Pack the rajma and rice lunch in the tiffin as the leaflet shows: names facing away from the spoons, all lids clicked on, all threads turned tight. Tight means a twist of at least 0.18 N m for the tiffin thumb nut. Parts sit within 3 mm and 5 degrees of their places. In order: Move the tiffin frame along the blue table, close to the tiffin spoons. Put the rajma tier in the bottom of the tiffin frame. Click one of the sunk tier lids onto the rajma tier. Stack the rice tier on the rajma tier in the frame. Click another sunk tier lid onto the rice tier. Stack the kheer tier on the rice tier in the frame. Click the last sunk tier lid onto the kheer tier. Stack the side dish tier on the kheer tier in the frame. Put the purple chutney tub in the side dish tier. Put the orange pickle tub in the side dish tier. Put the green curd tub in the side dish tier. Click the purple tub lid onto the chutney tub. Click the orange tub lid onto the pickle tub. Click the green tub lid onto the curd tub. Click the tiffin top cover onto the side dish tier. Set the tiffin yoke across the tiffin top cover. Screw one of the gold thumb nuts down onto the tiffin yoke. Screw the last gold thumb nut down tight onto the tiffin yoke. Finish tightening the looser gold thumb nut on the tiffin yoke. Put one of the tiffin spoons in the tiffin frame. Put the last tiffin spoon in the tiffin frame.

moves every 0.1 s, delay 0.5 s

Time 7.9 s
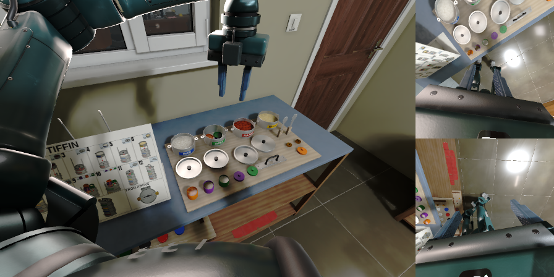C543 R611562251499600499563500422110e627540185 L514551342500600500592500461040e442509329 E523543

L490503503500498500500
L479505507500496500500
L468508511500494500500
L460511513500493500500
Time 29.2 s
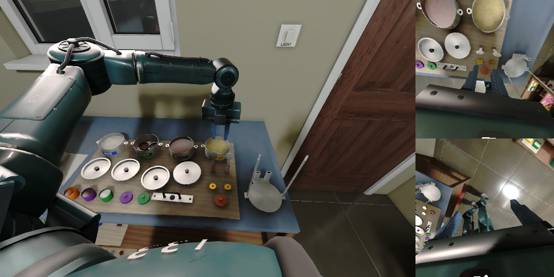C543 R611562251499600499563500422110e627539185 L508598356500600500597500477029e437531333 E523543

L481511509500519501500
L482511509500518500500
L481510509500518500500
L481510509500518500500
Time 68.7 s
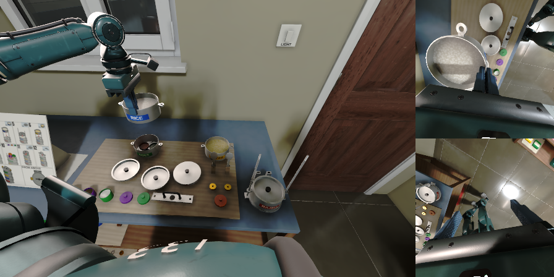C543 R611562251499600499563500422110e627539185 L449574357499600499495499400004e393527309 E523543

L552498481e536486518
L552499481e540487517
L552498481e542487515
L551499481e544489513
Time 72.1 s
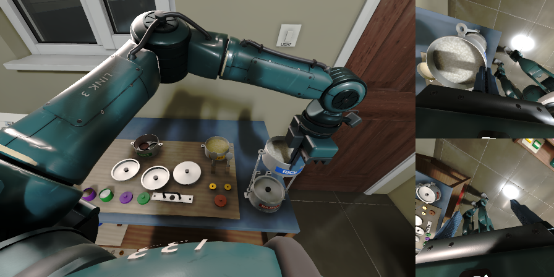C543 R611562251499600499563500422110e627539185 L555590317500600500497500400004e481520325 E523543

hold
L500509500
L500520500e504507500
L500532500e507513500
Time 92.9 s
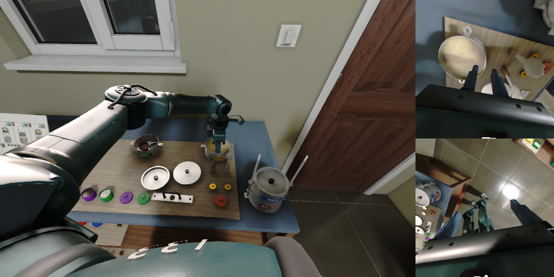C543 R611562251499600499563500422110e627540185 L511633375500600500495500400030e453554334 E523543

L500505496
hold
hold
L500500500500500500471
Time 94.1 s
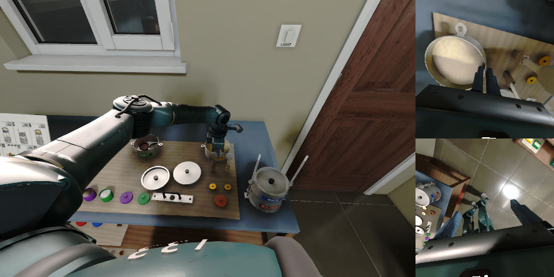C543 R611562251499600499563500422110e627540185 L511642374500600500495500400004e454559332 E523543

L500478500
L501464502e490478505
L500454501e487473505
L500448500e487472504
L501446500e488472502
L501446500e493472502
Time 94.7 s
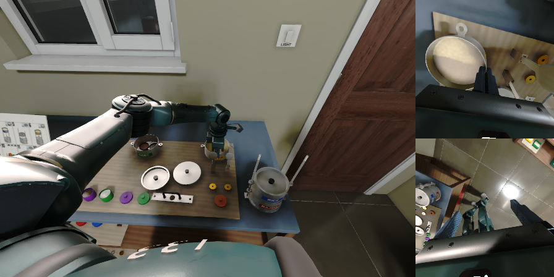C543 R611562251499600499563500422110e627540185 L511638374500600499495499400004e453557333 E523543

L500446500e493475500
L501445500e496474500
L500446500e497474499
L501446500e499474498
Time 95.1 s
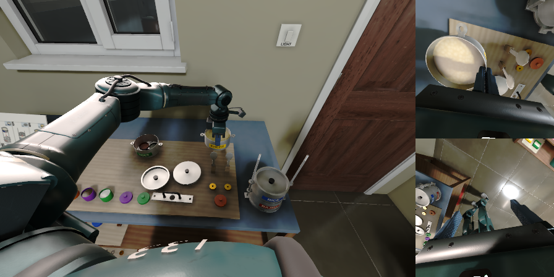C543 R611562251499600499563500422110e627539185 L511617374500600499495499400004e449545335 E523543

L503447497
L510453488
L519463477
L527479466
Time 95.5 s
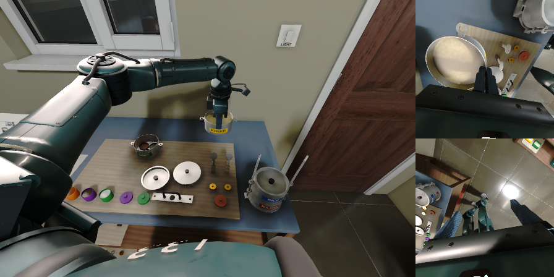C543 R611562251499600499563500422110e627539185 L511595374500600499495499400004e447535335 E523543

L531491461e513491498
L532498459501499499500e514493498
L533499459e518495498
L533499458e522495497
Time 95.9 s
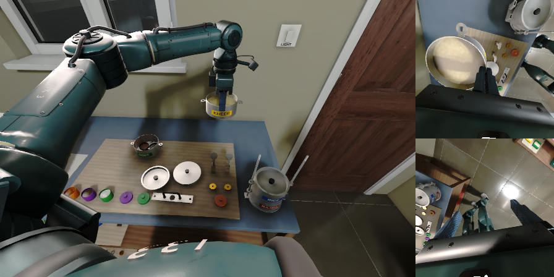C543 R611562251499600499563500422110e627539185 L515576369500600499495499400004e448526333 E523543

L533498458500500500500e525495496
L533499458e527497495
L533499458e529496493
L533499459501499500500e530496491
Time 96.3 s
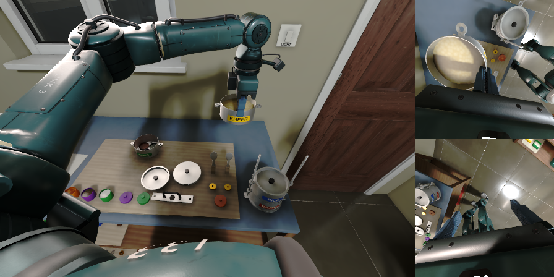C543 R611562251499600499563500422110e627539185 L528574352500600500496500400004e455523333 E523543

L532499460e531495489
L528504464
L523510471
L514515482
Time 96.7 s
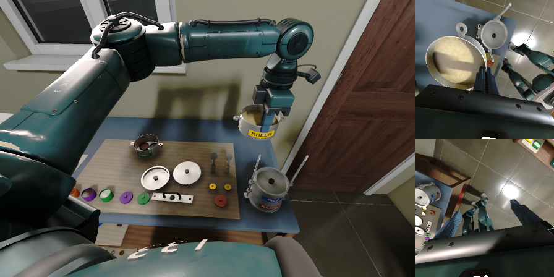C543 R611562251499600499563500422110e627539185 L542574334500600499496499400004e466522331 E523543

L505515493
L500510499
hold
hold
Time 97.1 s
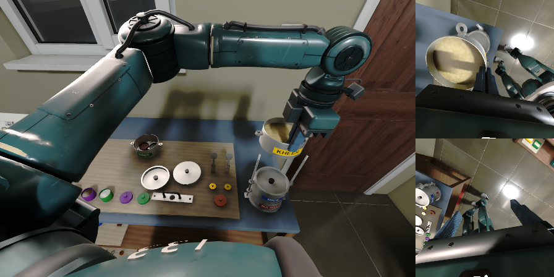C543 R611562251499600499563500422110e627539185 L552576320500600500497500400004e476521327 E523543

hold
hold
hold
hold
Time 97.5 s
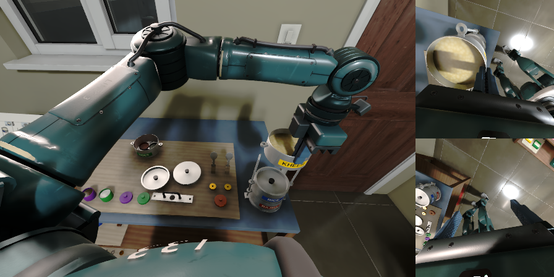C543 R611562251499600499563500422110e627539185 L555581317500600500497500400004e480524327 E523543

L501505500
L501511500
L500515500
L500514500501499500500
L500512500
L500510499501500500500e501502500
L500508500e501501500
L500506500e500501500
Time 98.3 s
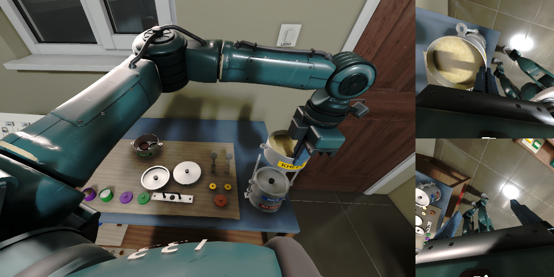C543 R611562251499600499563500422110e627539185 L555584317500600500497500400004e480526327 E523543

Le500501500
hold
hold
hold
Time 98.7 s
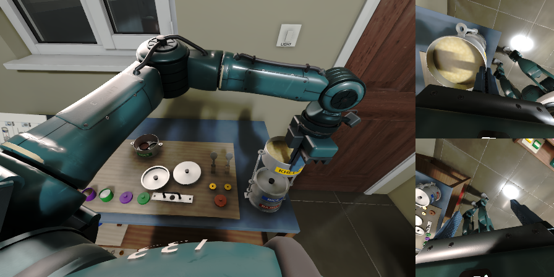C543 R611562251499600499563500422110e627539185 L555590317500600500497500400004e481529327 E523543

L500508500
L500518501
L500529500
L500534500e504517500
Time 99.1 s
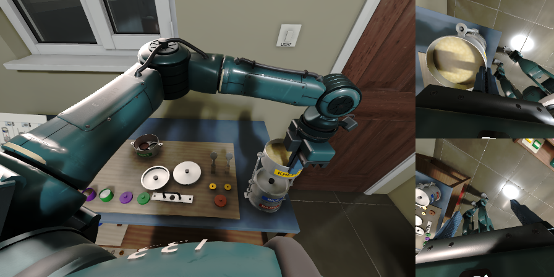C543 R611562251499600499563500422110e627539185 L555591317500600500497500400004e481529327 E523543

L499535500e505515499
L500529501e504513499
L500521501e502512500
L500513500e502506500
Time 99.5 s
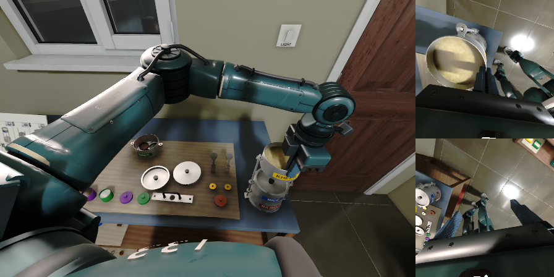C543 R611562251499600499563500422110e627539185 L555599317500600500497500400004e481533327 E523543

L499509500
L500506500
L500503500
hold
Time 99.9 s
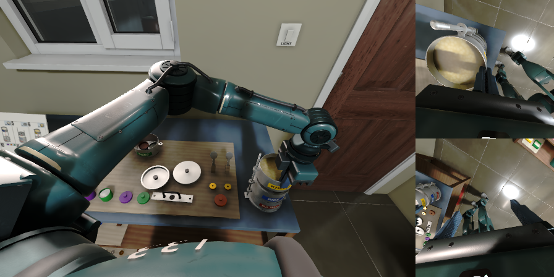C543 R611562251499600499563500422110e627539185 L555612317500600500497500400004e482540327 E523543

hold
L500501500
L500502500
hold
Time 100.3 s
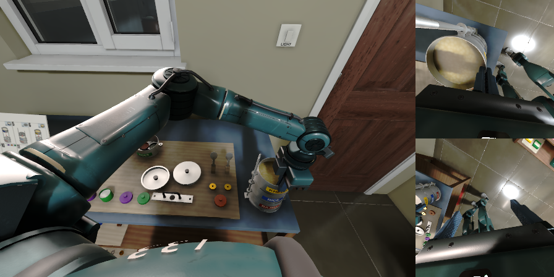C543 R611562251499600499563500422110e627539185 L555615317500600500497500400004e483541327 E523543

hold
L500503500500500500515
hold
L500503500
hold
L500494500
L500484500
L500475492
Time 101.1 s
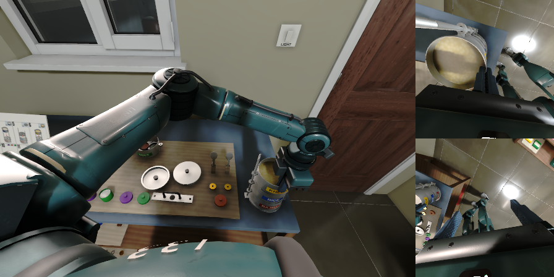C543 R611562251499600499563500422110e627539185 L555615317500600500497500400010e483542327 E523543

L498471479
L490473474499496500517e494481502
L475480478499490501500e481482507
L462488491500485500500e469485511
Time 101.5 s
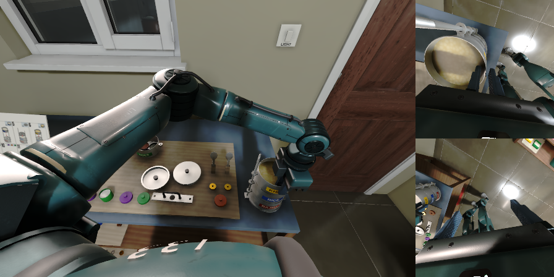C543 R611562251499600499563500422110e627539185 L555614317500600500497500400019e483540327 E523543

L456496507500482500500
L454502517500481500500
L453506520499481501500
L453507520499481501500
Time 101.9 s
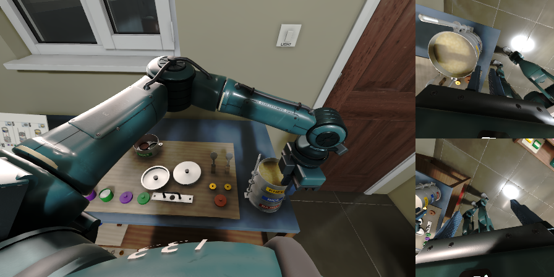C543 R611562251499600499563500422110e627539185 L552603309500600500501500400028e479533329 E523543

L454509519500481500500e452501504
L455511519500481500500e455500500
L455513519500481501500
L455515519500481501500
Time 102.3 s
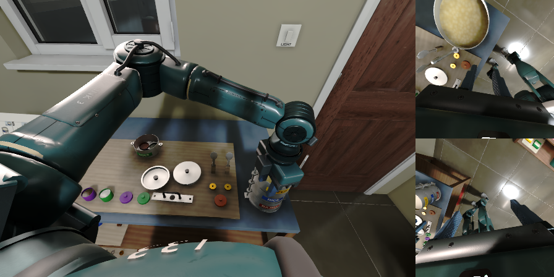C543 R611562251499600499563500422110e627539185 L534602312500600501527500404036e460531333 E523543

L455515519500481500500
L455516519500481500500
L455516519500481500500e459506487
L456516519500481501500e460506485
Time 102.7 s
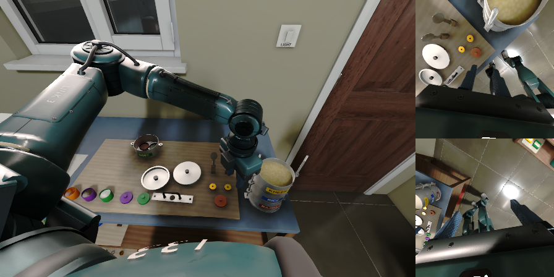C543 R611562251499600499563500422110e627540185 L515605321500600500553500415036e440531334 E523543

L456516519500481501500e464506484
L456516518500481500500e463505481
L455515519501481500500
L455517518500481500500
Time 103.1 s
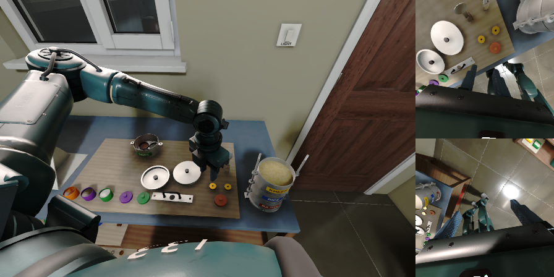C543 R611562251499600499563500422110e627539185 L496612329501600500574500433036e421535330 E523543

L455516519500481500500
L456517519500481500500
L456519519500481501500
L460524517500484501500
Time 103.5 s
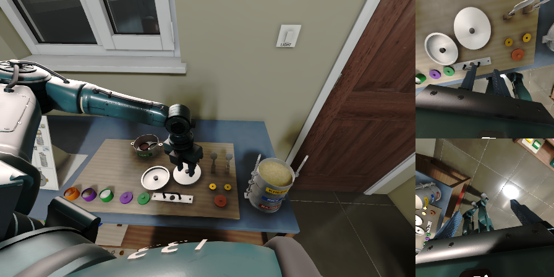C543 R611562251499600499563500422110e627540185 L477619337501600500590499457036e405538322 E523543

L468531513501487500500
L479531509501491500500
L490525504e505503505
L497516502500499500500e506500506
